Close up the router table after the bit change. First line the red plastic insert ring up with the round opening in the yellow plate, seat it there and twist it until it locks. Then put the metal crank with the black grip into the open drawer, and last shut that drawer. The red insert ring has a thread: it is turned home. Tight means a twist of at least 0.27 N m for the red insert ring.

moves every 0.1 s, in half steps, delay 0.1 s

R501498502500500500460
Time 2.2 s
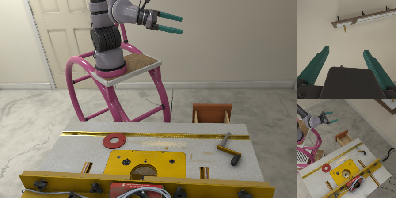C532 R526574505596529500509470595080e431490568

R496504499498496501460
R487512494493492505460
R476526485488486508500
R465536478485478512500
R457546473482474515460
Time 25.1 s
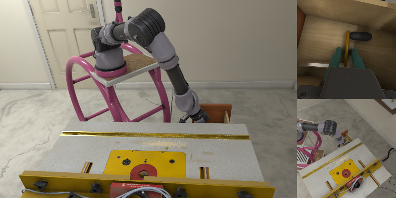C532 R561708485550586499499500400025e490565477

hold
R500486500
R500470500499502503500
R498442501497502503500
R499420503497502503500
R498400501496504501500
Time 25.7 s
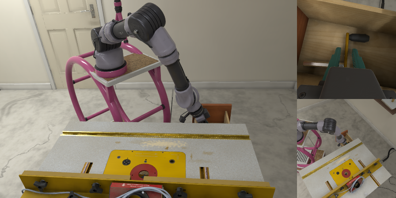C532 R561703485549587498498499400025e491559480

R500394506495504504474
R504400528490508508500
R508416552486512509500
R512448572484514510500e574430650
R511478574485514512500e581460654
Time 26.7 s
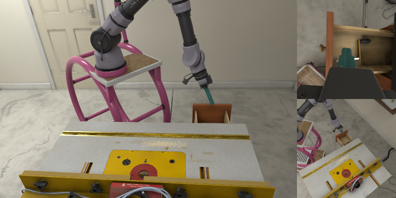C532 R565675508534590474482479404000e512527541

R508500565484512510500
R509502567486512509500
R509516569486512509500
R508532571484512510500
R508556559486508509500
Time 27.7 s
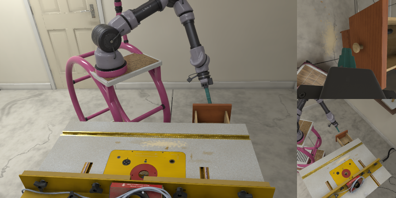C532 R568697533517587453472459413000e526561608

R497504480
hold
hold
hold
hold
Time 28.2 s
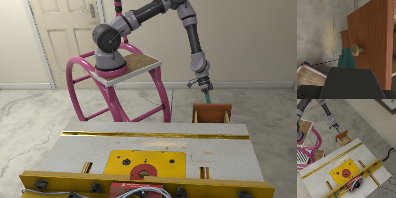C532 R568701529518587453472459413000e530562601

R497498499
hold
R497500499
hold
hold
R497496499
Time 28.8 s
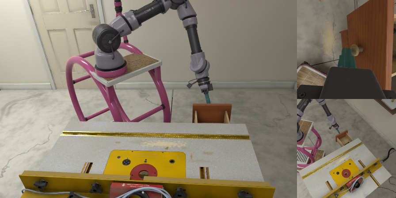C532 R568701528518587454472459413000e530562600

R497496491
R495498480
R494498464
R492498441
R489498421
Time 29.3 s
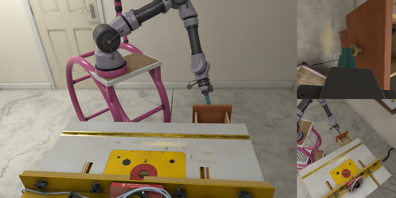C532 R567701523518587454472459413000e531561595

R487498409
R485498403
R485496402
R485496402
R485496402
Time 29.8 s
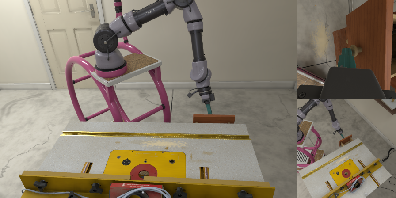C532 R564701501518587454472460413000e534557569

R485496403
R485494410
R489494426
R491494444
R492494460
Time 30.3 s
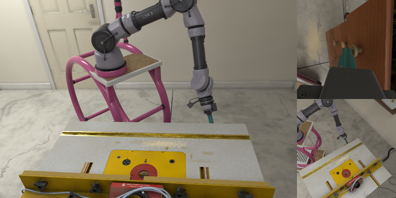C532 R562701479518587454472460413000e533557546

R493494468
R493494475
R494494477
hold
R495494493
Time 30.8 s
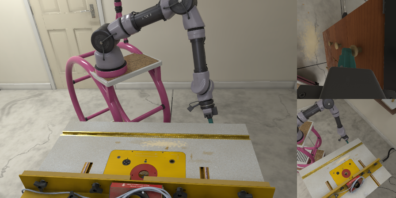C532 R561701473518587454472460413000e532558539

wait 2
R498492507
R499488522498500501540
R503476545498500501540
R507464563498500501540
R507450569500500500540
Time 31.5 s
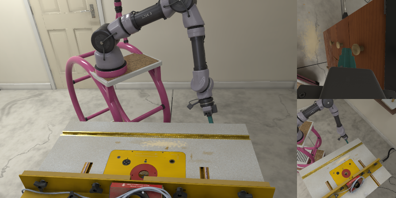C532 R561699477518587454473459413000e532556544

R506442559500500500540
R502452542500502500540
R501468527500502500540
R500482513
hold
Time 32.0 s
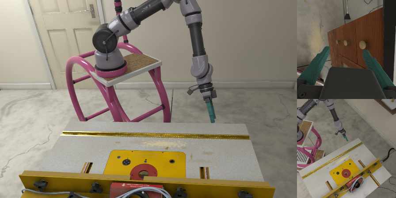C532 R563688490518587454472459413080e530547561

R498498501
hold
hold
hold
hold
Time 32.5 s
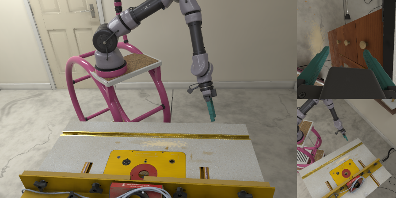C532 R563687491518587454472459413080e529547562

hold
hold
hold
hold
hold
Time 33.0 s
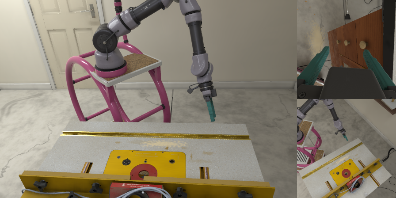C532 R563687490518587454472459413080e529547562

done
